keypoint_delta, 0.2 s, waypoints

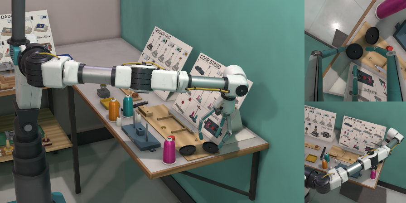R 246 979 1781, -22 97 10, -51 -20 84, 78, tips 0 -46 200, 39 23 200, -39 23 199. Base. Camera 1037, 0 41 91, 100 0 0

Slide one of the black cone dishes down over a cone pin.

R503507498504501496499501503t500500500i500500500m500500500 B500500500
